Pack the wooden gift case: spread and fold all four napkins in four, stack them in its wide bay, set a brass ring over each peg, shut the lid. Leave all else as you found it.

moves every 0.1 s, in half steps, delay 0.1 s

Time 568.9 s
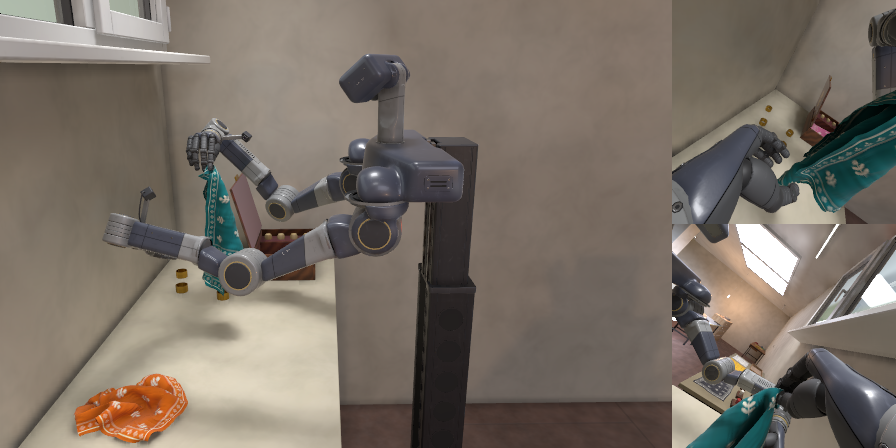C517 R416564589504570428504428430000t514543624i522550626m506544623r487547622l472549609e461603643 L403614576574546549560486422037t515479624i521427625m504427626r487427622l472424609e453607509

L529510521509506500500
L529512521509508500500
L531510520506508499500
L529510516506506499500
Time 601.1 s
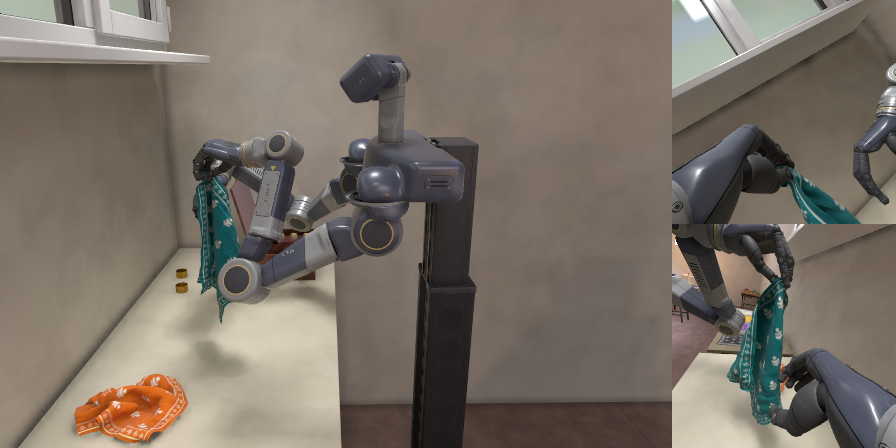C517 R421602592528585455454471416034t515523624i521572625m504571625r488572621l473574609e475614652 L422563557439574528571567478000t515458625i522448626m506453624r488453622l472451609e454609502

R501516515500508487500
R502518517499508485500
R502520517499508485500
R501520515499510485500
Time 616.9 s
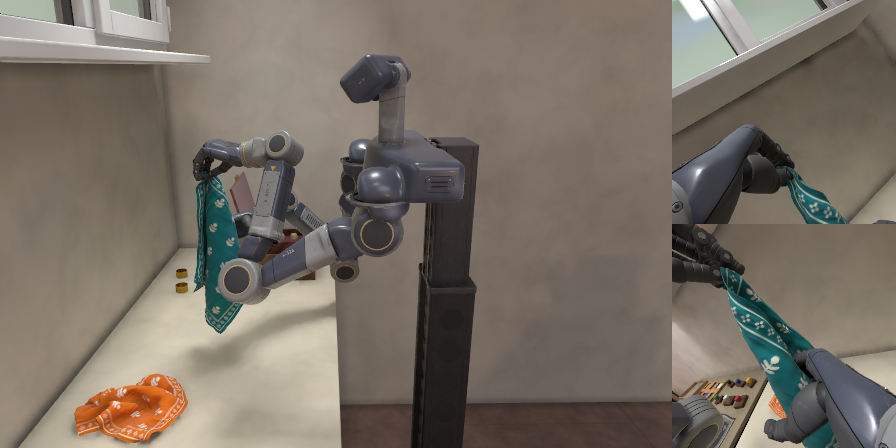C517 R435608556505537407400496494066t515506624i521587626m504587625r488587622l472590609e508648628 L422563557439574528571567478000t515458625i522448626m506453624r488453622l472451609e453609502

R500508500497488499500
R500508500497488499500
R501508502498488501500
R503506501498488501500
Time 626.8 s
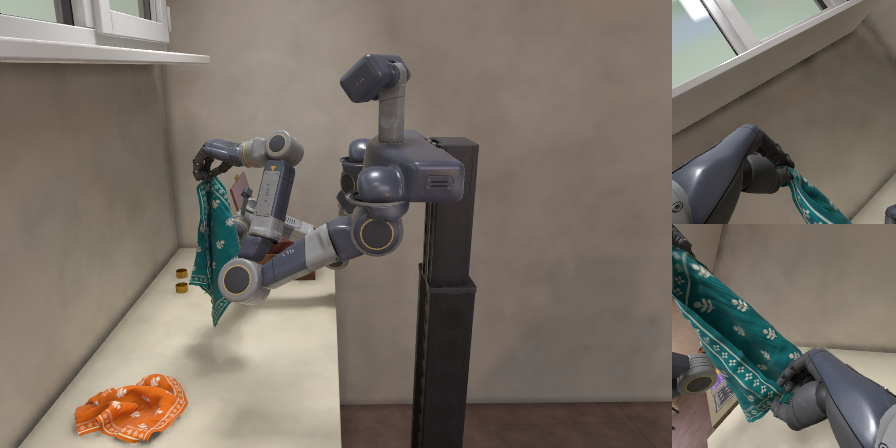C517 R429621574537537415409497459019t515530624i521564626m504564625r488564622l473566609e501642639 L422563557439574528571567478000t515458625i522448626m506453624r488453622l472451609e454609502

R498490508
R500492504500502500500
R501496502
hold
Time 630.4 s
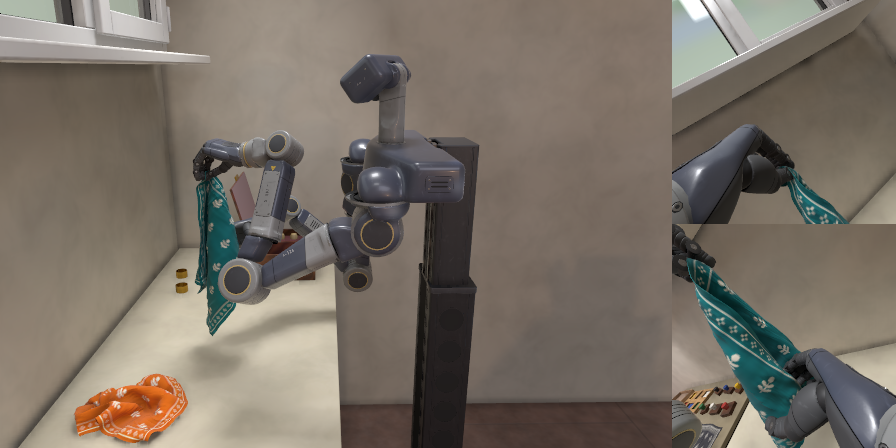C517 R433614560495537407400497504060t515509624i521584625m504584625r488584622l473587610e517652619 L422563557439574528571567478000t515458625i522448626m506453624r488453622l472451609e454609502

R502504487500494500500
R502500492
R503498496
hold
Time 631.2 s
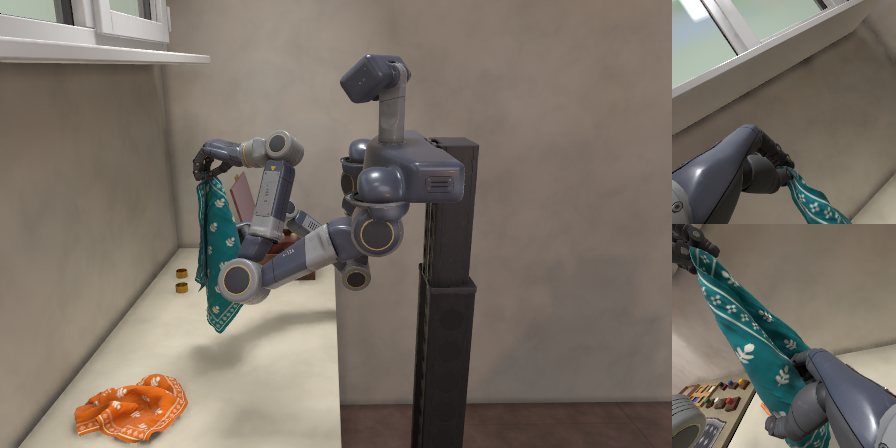C517 R433614559498537407400497501060t515509624i521584625m504584625r488584622l473587610e516651620 L422563557439574528571567478000t515458625i522448626m506453624r488453622l472451609e453609502

hold
hold
hold
hold
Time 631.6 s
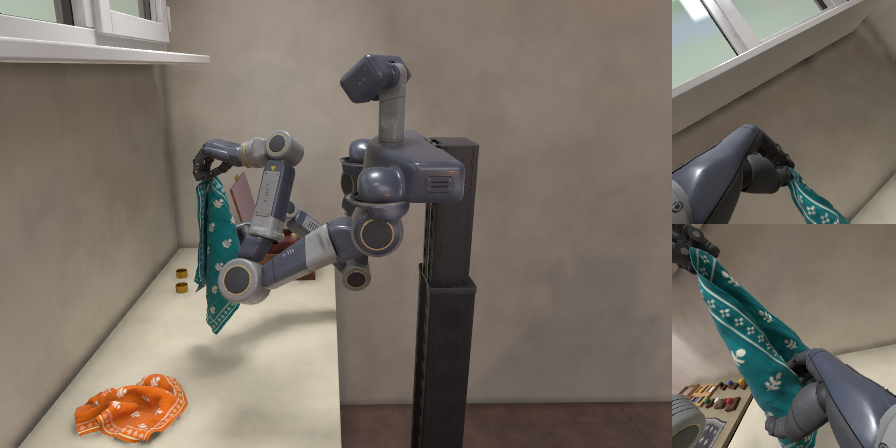C517 R433614559498537407400497501060t515509624i521584625m504584625r488584622l473587610e516651620 L422563557439574528571567478000t515458625i522448626m506453624r488453622l472451609e453609502

hold
hold
hold
hold
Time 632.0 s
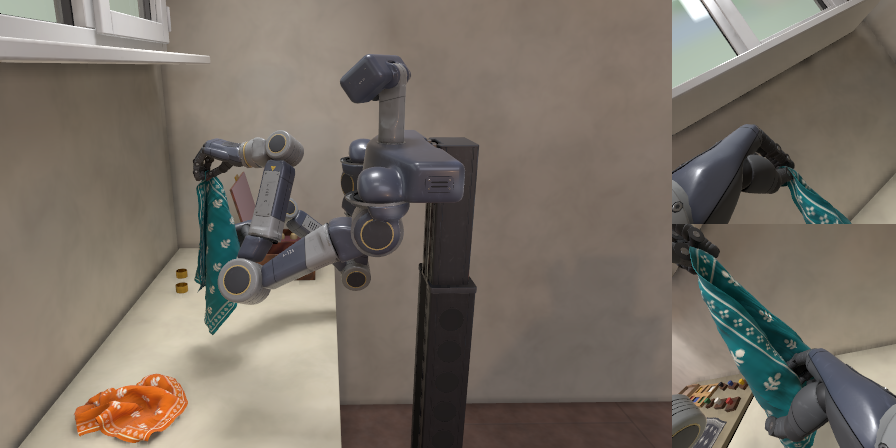C517 R433614559498537407400497501060t515509624i521584625m504584625r488584622l473587610e516651620 L422563557439574528571567478000t515458625i522448626m506453624r488453622l472451609e453609502

hold
hold
hold
hold
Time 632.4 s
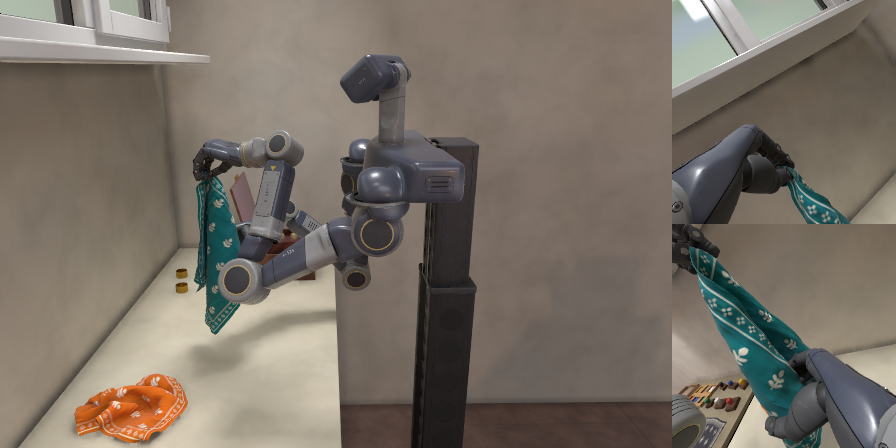C517 R433614559498537407400497501060t515509624i521584625m504584625r488584622l473587610e516651620 L422563557439574528571567478000t515458625i522448626m506453624r488453622l472451609e453609502

hold
hold
hold
hold
Re500496509
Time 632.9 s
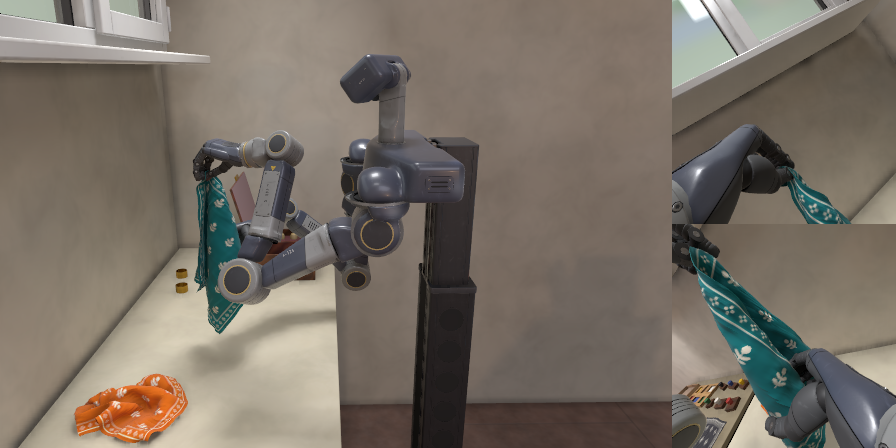C517 R433614559498537407400497501060t515509624i521584625m504584625r488584622l473587610e516651620 L422563557439574528571567478000t515458625i522448626m506453624r488453622l472451609e453609502

R502496499
R502490499
R504484498
R504480498
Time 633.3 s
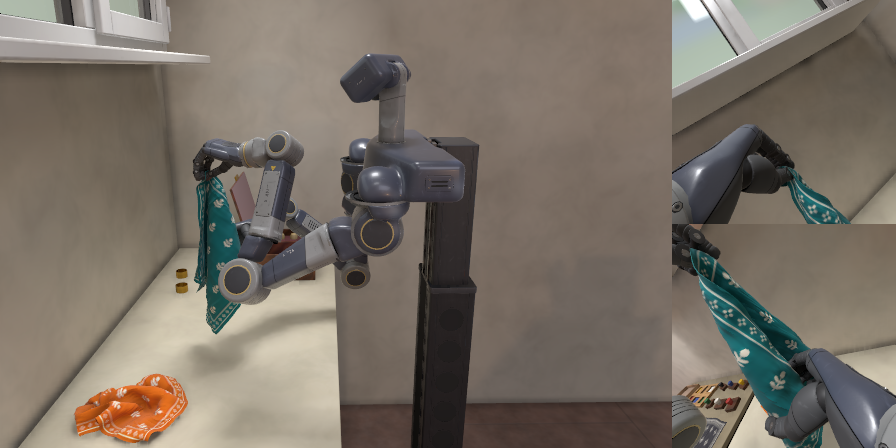C517 R433613558498537407400497501060t515509624i521584625m504584625r488584622l473587610e515650623 L422563557439574528571567478000t515458625i522448626m506453624r488453622l472451609e454609501

R505474497
R507472496
R506472494500498500500
R505472493500494500500
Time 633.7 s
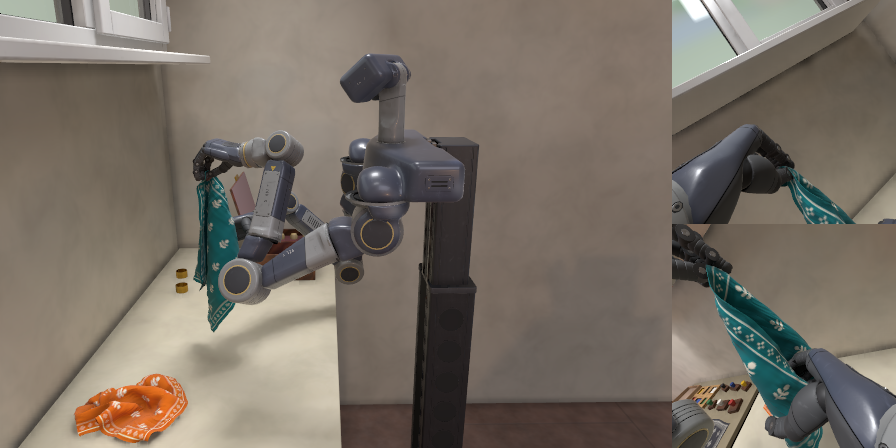C517 R434608558498537407400497501060t515509624i521584625m504584625r488584622l473587610e509648629 L422563557439574528571567478000t515458625i522448626m506453624r488453622l472451609e454609501

R507476492500492500500
R505484493500492500500
R505488493
R504492495498496501500
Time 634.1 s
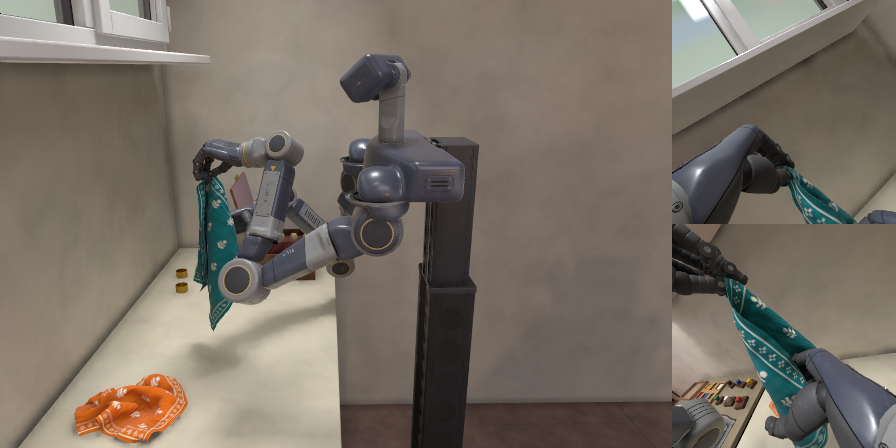C517 R435603556503538407400497495060t515509624i521584625m504584625r488584622l473587610e503645633 L422563557439574528571567478000t515458625i522448626m506453624r488453622l472451609e454609501

hold
R502498499
hold
hold
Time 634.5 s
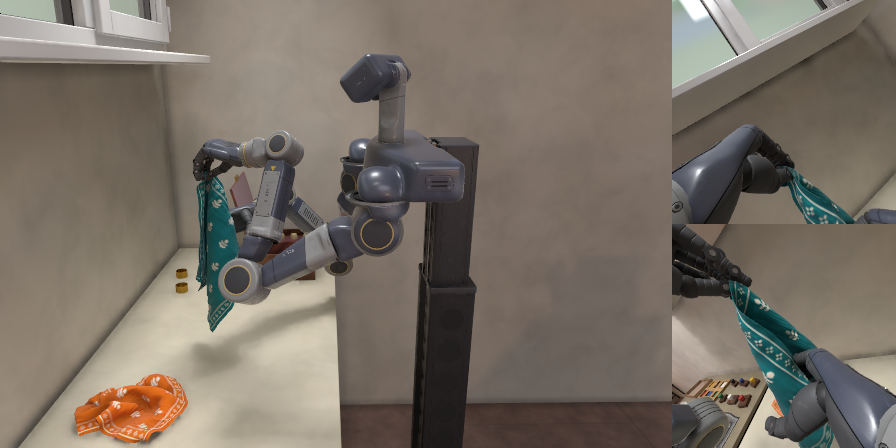C517 R435603556504537407400497494060t515509624i521584625m504584625r488584622l473587610e503645633 L422563557439574528571567478000t515458625i522448626m506453624r488453622l472451609e454609502

hold
hold
hold
hold
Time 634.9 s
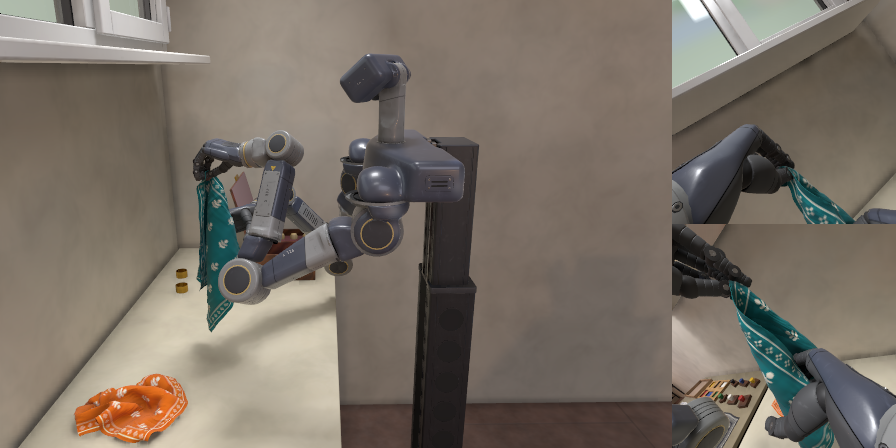C517 R435603556504537407400497494060t515509624i521584625m504584625r488584622l473587610e503645633 L422563557439574528571567478000t515458625i522448626m506453624r488453622l472451609e454609502

hold
hold
hold
hold
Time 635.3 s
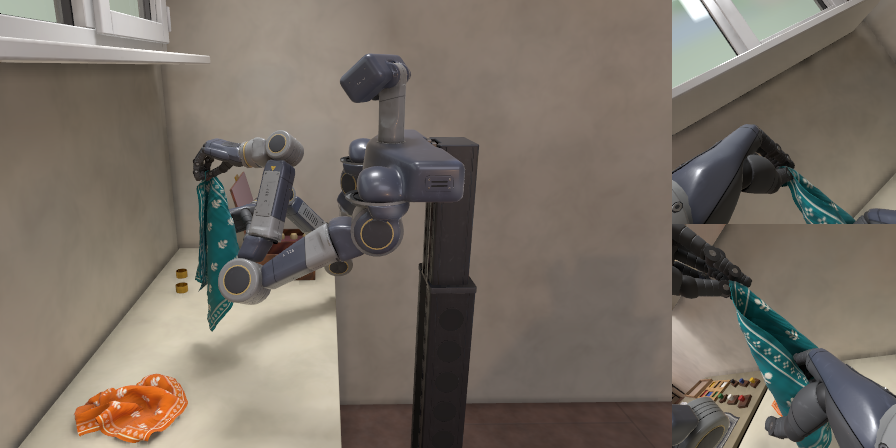C517 R435603556504537407400497494060t515509624i521584625m504584625r488584622l473587610e503645633 L422563557439574528571567478000t515458625i522448626m506453624r488453622l472451609e454609502

hold
R504500498500498500500t500504500i500496500m500497500r500497500l500498500
R504502498500496500500t500513500i500488500m500488500r500488500l500490500
R502506499500494500500i500488500m500488500l500490500
R500508500498494501500t500511500i500489500m500489500r500489500l500491499
R503510501498492501500t501508498i500496499m500498499l500494499
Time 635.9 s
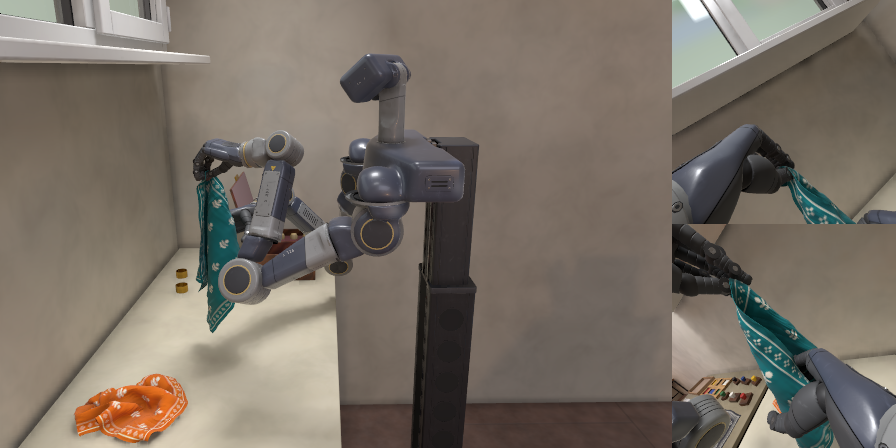C517 R435604556507537407400497491038t515520625i521573625m504574625r488574622l473577610e504645633 L422563557439574528571567478000t515458625i522448626m506453624r488453622l472451609e454609502

R503512501498490501500t500501500i500498500m500497500l500499500
R501512502497488499500t501506499i500497500m500498500r500495500l500494500
R501512502497488499500t501518495i500490498m500493499
R501514502500490500500t500503500i500499500m500499500r500497500
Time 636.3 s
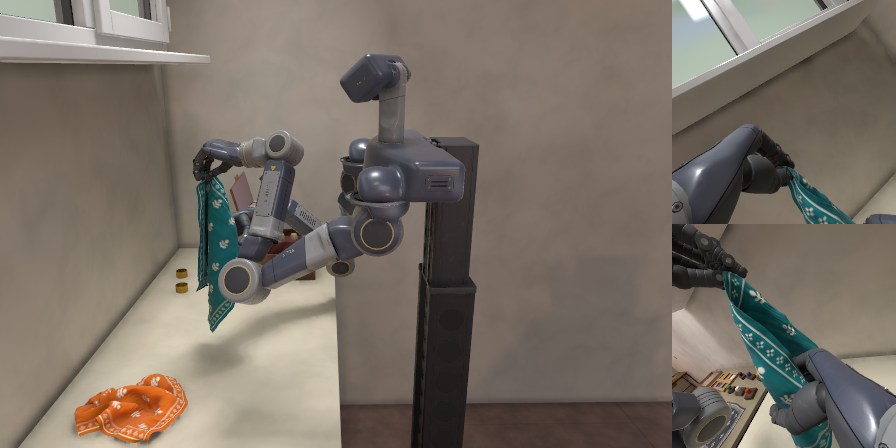C517 R435606557515535407401497483028t515526624i521569625m504570625r488568622l473572609e505646633 L422563557439574528571567478000t515458625i522448626m506453624r488453622l472451609e454609502

R501514502500490500500t501511497i500494499m500496499r500497500l500496500e500498509
R502512504500490500500t501510497i500494499m500496499r500497500l500496500
R502512504500490500500t501507498i500495499m500496499
R501514502500488500500t500500501i500499500m500498500r500497500l500497500
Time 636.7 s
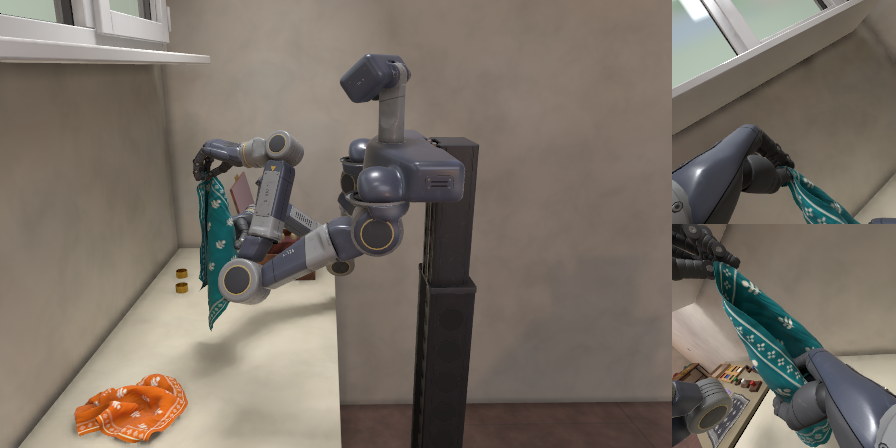C517 R435609557522535409403496476007t517541620i521561623m504565624r488564622l472566609e505645634 L422563557439574528571567478000t515458625i522448626m506453624r488453622l472451609e454609502

R499514503500488500500t499494503i500502501r500497500l500497500
R500514504500490500500t499493503i500502501m500500501r500497500
R501514506500490500500t499494502i500502501l500498500
R501516506500490500500m500499501r500498500l500498500
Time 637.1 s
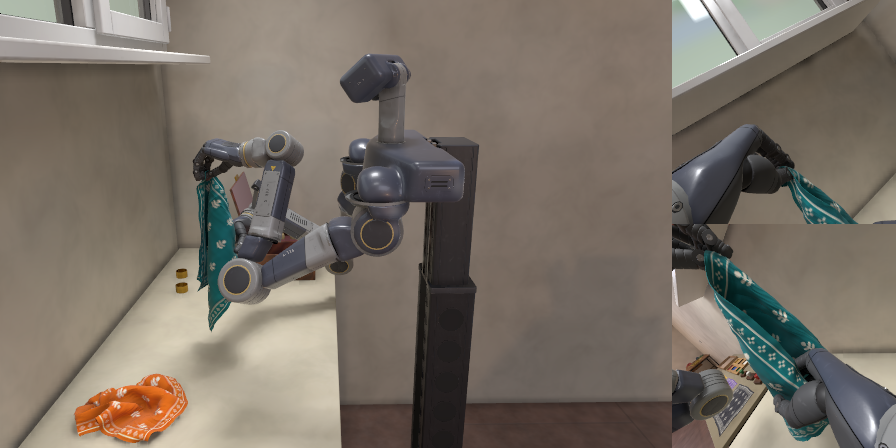C517 R435613558529534411405497468012t516536623i521562624m504564624r488561622l472563609e504645635 L422563557439574528571567478000t515458625i522448626m506453624r488453622l472451609e454609502

R499516507500490500500
R499516507500488500500t500498500r500498500
R499518507501488502500l500499500
R498518508503490501500t500499501
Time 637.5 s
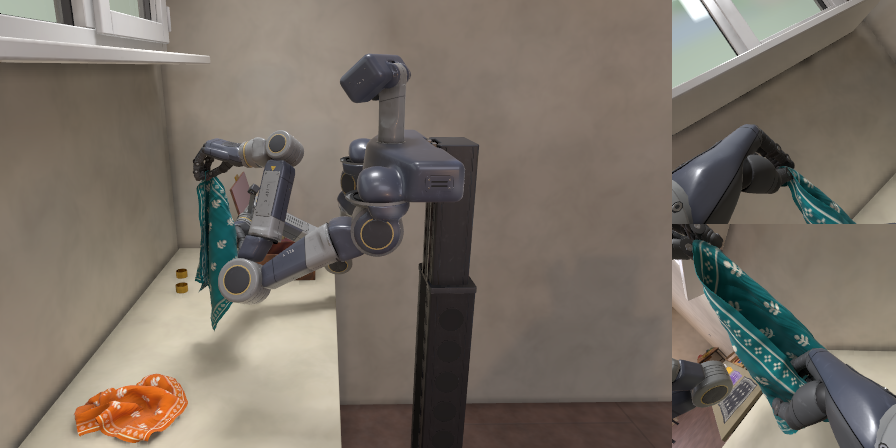C517 R435616560537534414409496460015t515533623i521563625m504563625r488559622l472561609e502644635 L422563557439574528571567478000t515458625i522448626m506453624r488453622l472451609e454609502

R498518508503490501500t500499501
R499516507503490501500
R499514507504492503500t500493500i500506501m500507500r500512500l499511500
R499510507t500493500
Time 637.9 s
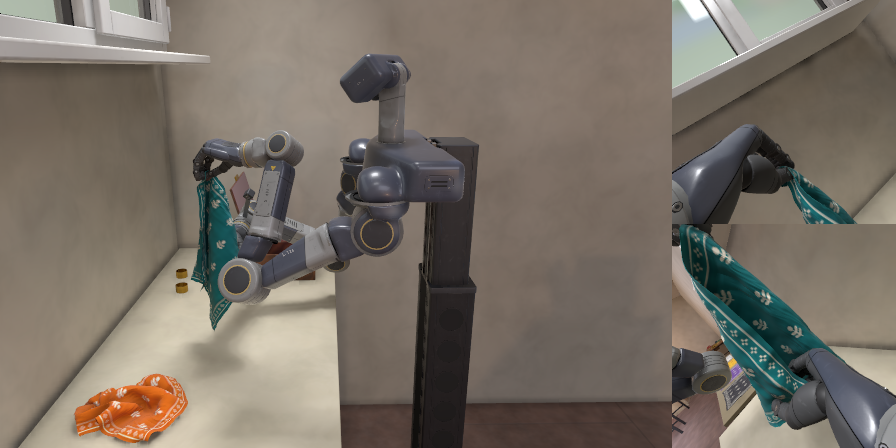C517 R435621563543536417412497453017t515531624i521563625m504563625r488558622l472560609e500643637 L422563557439574528571567478000t515458625i522448626m506453624r488453622l472451609e454609502

R502508504503496501500r500509499l500509500
R503504501i500502500r500503500l501504500
Rr500501500
hold
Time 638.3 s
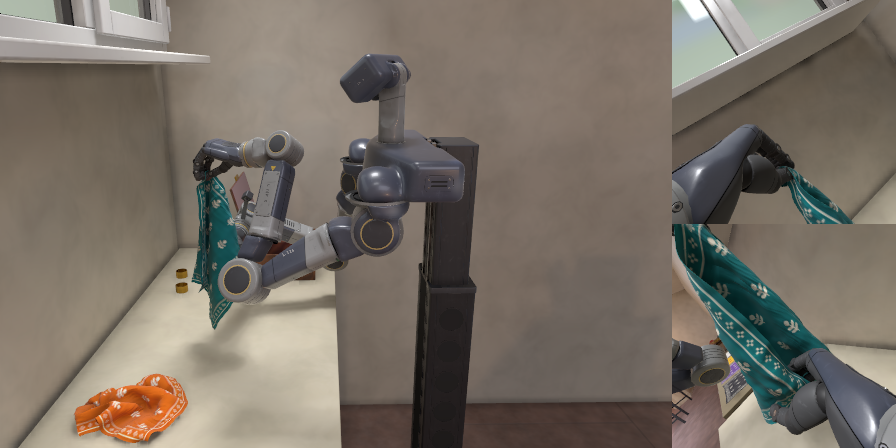C517 R434622564545538419413497451029t515525624i521569626m504570625r488569622l472571609e500642637 L422563557439574528571567478000t515458625i522448626m506453624r488453622l472451609e454609502

hold
hold
hold
hold
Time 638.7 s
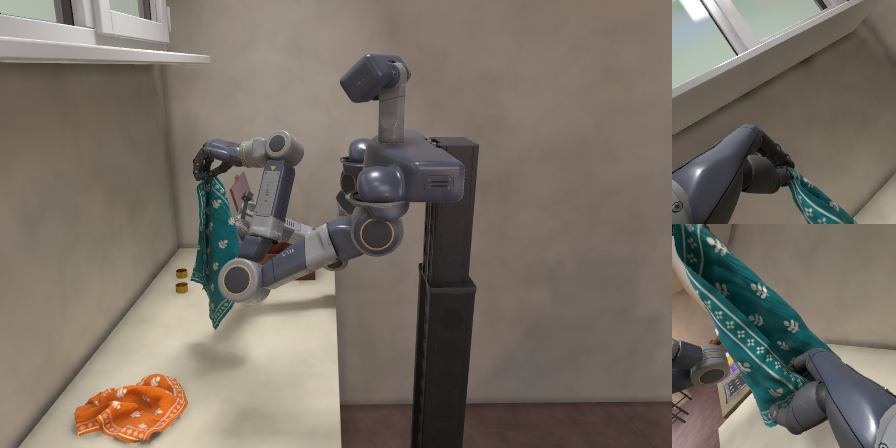C517 R434622564544538419413497451030t515524624i521569626m504570625r488570622l472572609e500642637 L422563557439574528571567478000t515458625i522448626m506453624r488453622l472451609e454609502

hold
hold
hold
hold
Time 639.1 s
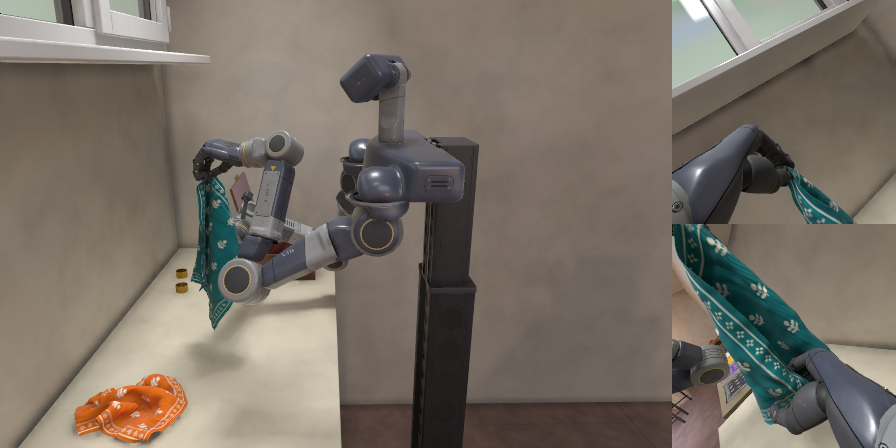C517 R434622564544538419413497451030t515524624i521569626m504570625r488570622l472572609e500642637 L422563557439574528571567478000t515458625i522448626m506453624r488453622l472451609e454609502

hold
hold
hold
hold
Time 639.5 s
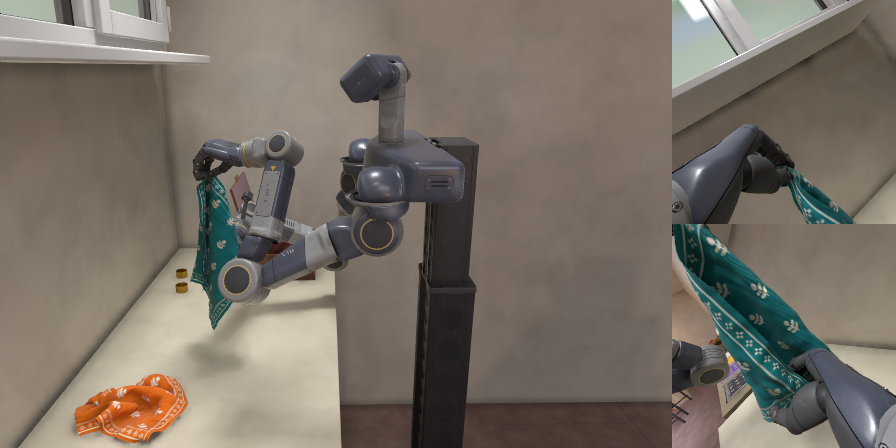C517 R434622564544538419413497451030t515524624i521569626m504570625r488570622l472572609e500642637 L422563557439574528571567478000t515458625i522448626m506453624r488453622l472451609e454609502

hold
hold
hold
hold
hold
